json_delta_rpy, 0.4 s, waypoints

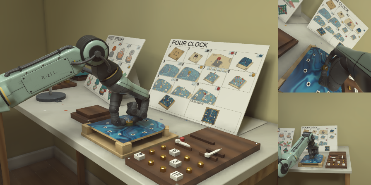R 616 108 858, -1 -1 -100, 95 30 -1, 10, tips 22 36 128, 24 77 131, 8 54 77, -13 52 68. Camera 396 -686 1164, 29 93 -24, 95 -30 0

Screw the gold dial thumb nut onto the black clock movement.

{"arm": {"position": {"x": 2.3, "y": 1.4, "z": 0.8}, "rotation": {"roll": 0.4, "pitch": -0.4, "yaw": 32.0}, "thumb": {"thumb_x": 0.6, "thumb_y": 0.6, "thumb_z": -0.1}, "index": {"index_x": 0.1, "index_y": -0.4, "index_z": -0.1}, "middle": {"middle_x": 0.0, "middle_y": -0.8, "middle_z": -0.3}, "ring": {"ring_x": 0.0, "ring_y": -0.8, "ring_z": -0.6}}}
